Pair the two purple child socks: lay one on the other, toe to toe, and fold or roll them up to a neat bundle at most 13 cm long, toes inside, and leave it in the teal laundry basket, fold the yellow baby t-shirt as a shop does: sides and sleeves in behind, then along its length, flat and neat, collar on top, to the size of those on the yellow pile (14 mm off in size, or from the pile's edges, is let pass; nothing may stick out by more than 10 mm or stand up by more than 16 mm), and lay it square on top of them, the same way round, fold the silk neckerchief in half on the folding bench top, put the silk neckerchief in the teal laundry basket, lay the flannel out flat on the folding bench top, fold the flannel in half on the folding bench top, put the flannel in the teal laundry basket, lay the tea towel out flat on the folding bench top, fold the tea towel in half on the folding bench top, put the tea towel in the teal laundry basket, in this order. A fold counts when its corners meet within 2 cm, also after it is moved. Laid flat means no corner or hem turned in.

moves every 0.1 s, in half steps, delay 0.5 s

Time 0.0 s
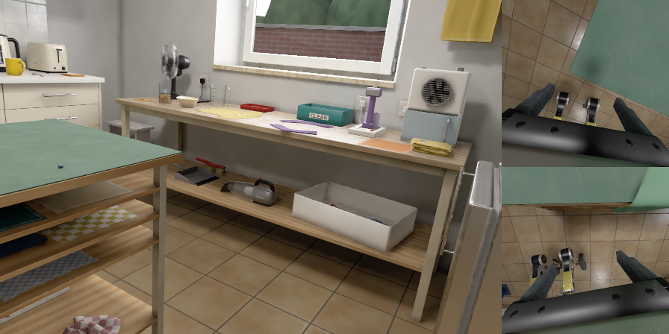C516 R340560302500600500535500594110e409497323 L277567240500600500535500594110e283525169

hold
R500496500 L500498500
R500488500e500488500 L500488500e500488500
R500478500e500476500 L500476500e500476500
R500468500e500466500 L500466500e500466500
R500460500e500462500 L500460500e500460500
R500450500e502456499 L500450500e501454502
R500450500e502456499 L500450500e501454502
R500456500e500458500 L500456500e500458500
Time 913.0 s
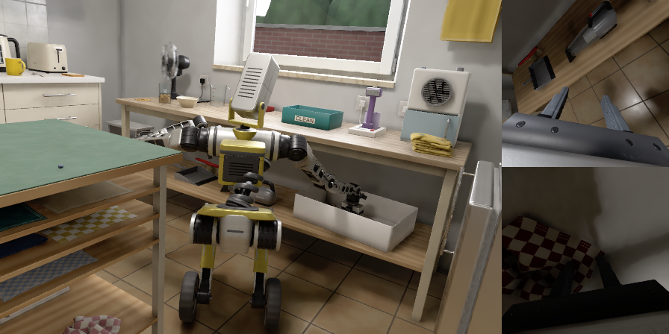C516 R660710731516598516568501427042e600634677 L457625732520580557522553418060e383606677

hold
R499504498499500498497
hold
R499504496498500501497
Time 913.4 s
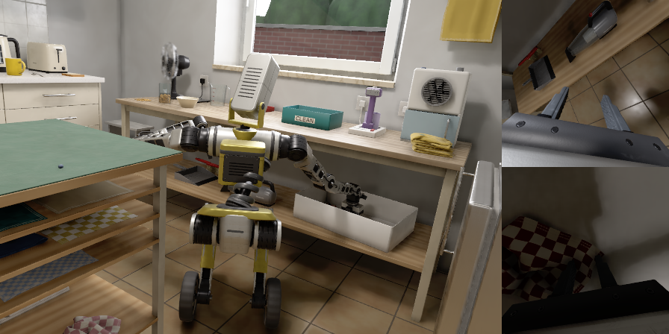C516 R660710731515598515569501427037e600633677 L457625732520580557522553418060e383606677

hold
R499504498500500500497
hold
R499504498500500500497
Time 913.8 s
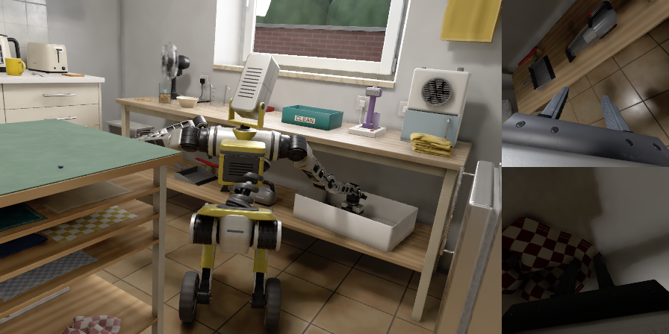C516 R660710731516597515569500427031e600634677 L457625732520580557522553418060e383606677

hold
R499504498497498500497
hold
R499504498500500500497
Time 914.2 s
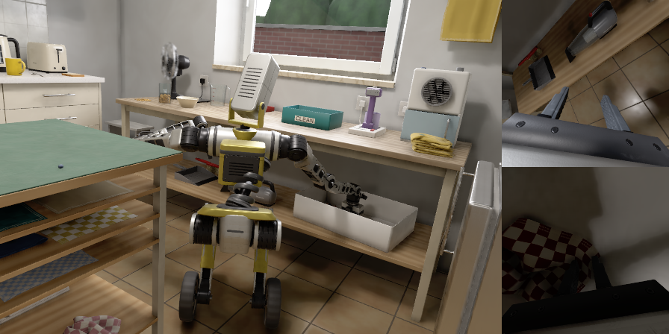C516 R660710731516598515568501427025e600634677 L457625732520580557522553418060e383606677

hold
R499504498500500500497
hold
R499504498498500501497
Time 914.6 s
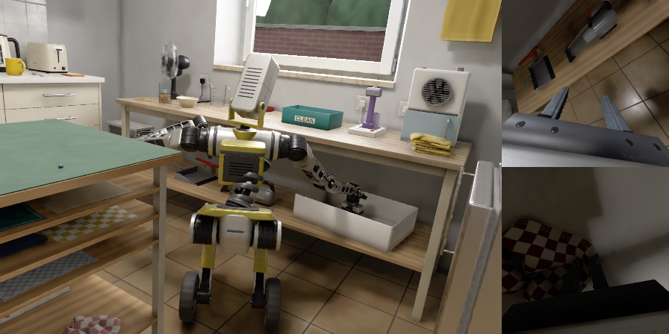C516 R659710731516598515569500427020e600633677 L457625732520580557522553418060e383606677

hold
R500504497500500500497
hold
R497504497499500498497
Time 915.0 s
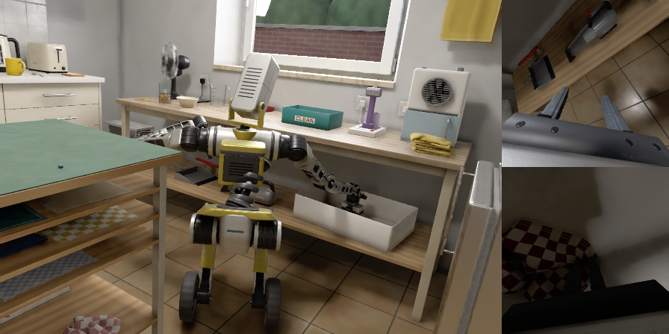C516 R660710731516598515569500427014e600633677 L457625732520580557522553418060e383606677

hold
hold
hold
hold
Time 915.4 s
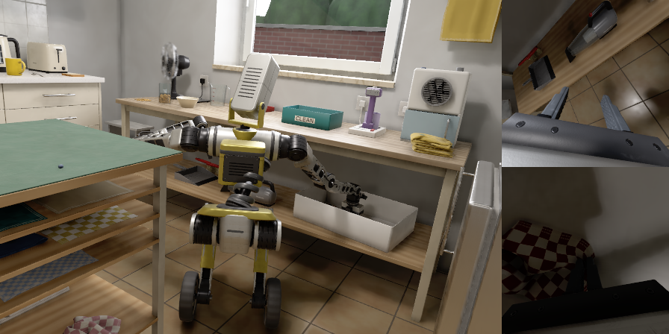C516 R660710731516598516568501427008e600633677 L457625732520580557522553418060e383606677

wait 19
R499500498
R499496498500498503507
R497490500
R500482500500500500514
R499482498
R499480498500500500522
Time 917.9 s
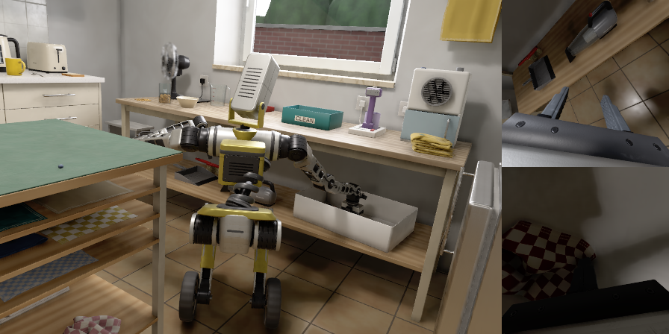C516 R660710731516597515568500427000e600634676 L457625732520580557522553418060e383606677

R499478498
R499474498500500500522
R497474497
R497478497500500500510e489510499
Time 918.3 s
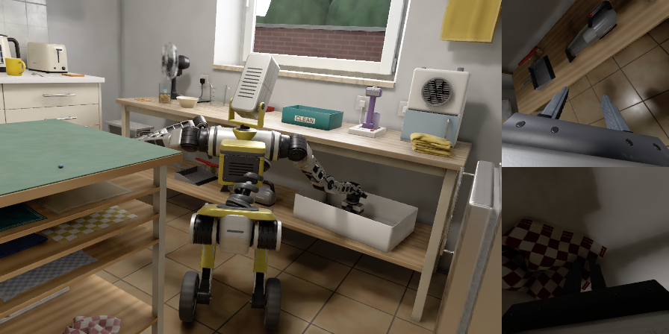C516 R659707731516598515569500427017e599636675 L457625732520580557522553418060e383606677

R497484497
R499488498
hold
hold
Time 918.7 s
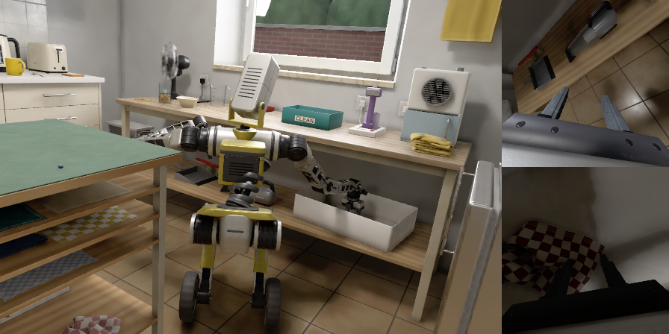C516 R659702730516598515569500427061e597638674 L457625732520580557522553418060e383606677

hold
R499508508502494499500
R497518515502486499504
R494526521503480497500
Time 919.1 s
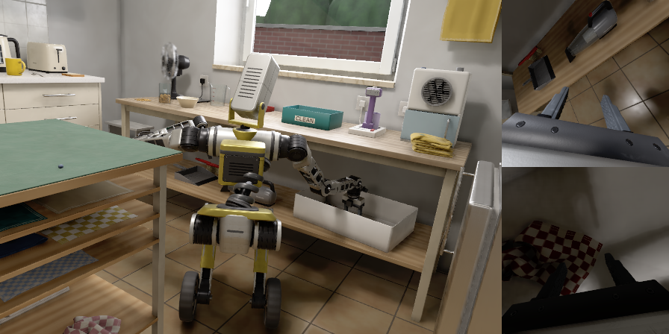C516 R659699730516598515569500427071e596639674 L457625732520580557522553418060e383606677

R494528521503478497500
R494528518503482497500
R499524514502488499500
R498520507502494499500
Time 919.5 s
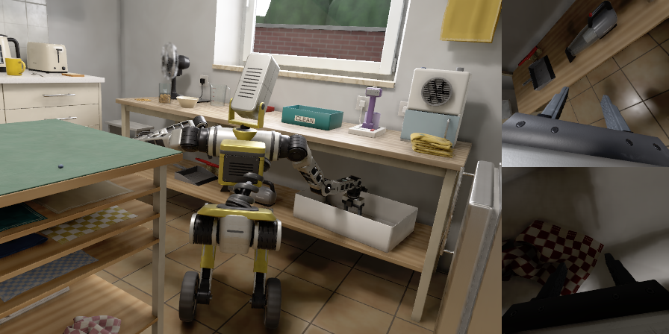C516 R658701731515597516572500431072e597638674 L457625732520580557522553418060e383606677

R500514503
R499514498
R500512500
R500508500
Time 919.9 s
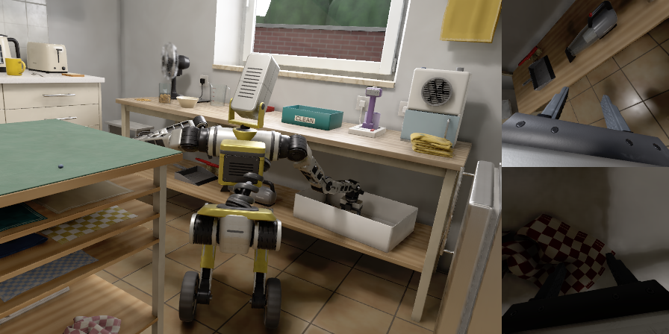C516 R657707735514597520581500441075e598635677 L457625732520580557522553418060e383606677

R500506500
hold
hold
hold
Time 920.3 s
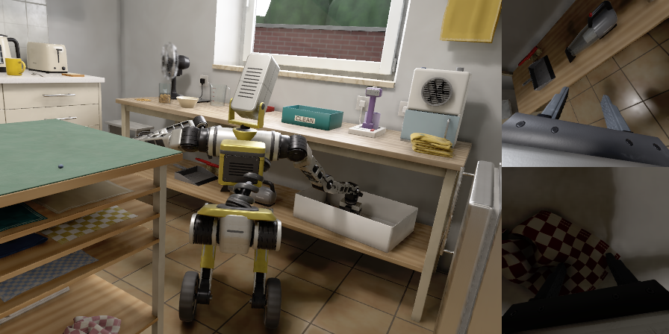C516 R657709735515597521581500442075e599634677 L457625732520580557522553418060e383606677

hold
R499504498498500501497
hold
R499504498500500500497
hold
R497504500501500502497
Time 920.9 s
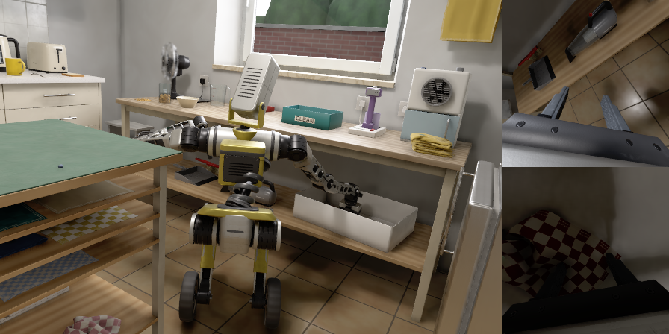C516 R657710735515597521581500442075e599634678 L457625732520580557522553418060e383606677

hold
R497504500498500501497
hold
R497504500500498500497
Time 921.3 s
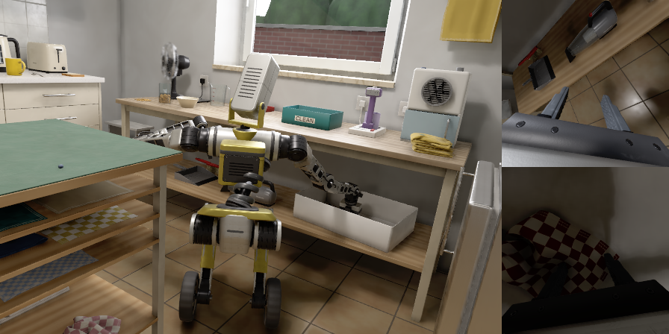C516 R657710735515597520581500441069e599634678 L457625732520580557522553418060e383606677

hold
R499504498501500502497
hold
R497504500498500501497
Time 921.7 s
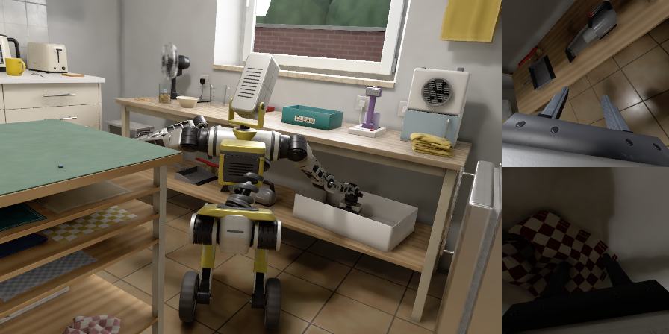C516 R657710735515597520581500441063e599633678 L457625732520580557522553418060e383606677

R497504500
R497504500500500500497
hold
R497504500500500503497
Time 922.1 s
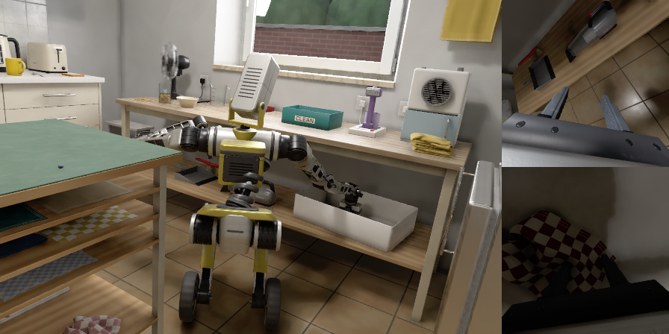C516 R658710735515597521581500442057e599634678 L457625732520580557522553418060e383606677

hold
R497504500500500500497
hold
R496504498500500500497
